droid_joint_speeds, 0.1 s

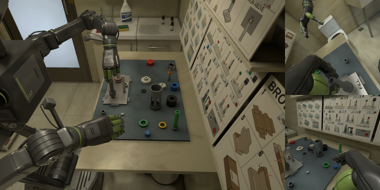R joints 79 80 -65 114 -64 49 -158, 439 -218 181, -7 64 -76, 94 30 16, 96, tips 15 -12 123, 21 106 124, 4 106 125, -13 107 122, -28 104 102. L joints 102 48 -87 109 117 -64 -26, 412 89 144, 2 -1 -100, -8 100 -1, 11, tips 15 -33 124, 24 -58 126, 6 -60 125, -10 -43 56, -22 -42 51. Torso joints 341. Base. Camera 585 -615 674, -2 74 -67, 100 2 0

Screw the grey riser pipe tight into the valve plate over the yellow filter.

[0.00, 0.00, 0.00, 0.00, 0.00, 0.00, 0.00, 0.00, 0.000, 0.000, 0.000, 0.000, 0.000, 0.000, 0.000, 0.000, 0.000, 0.000, 0.000, 0.000, 0.000, 0.000, 0.000, -0.31, -0.61, 0.34, -0.92, 0.63, -1.25, -2.02, 1.00, 0.000, 0.000, 0.000, 0.000, 0.000, 0.000, 0.000, 0.000, 0.000, 0.000, 0.000, 0.000, 0.000, 0.000, 0.000, 0.000, 0.000, 0.000, 0.00]
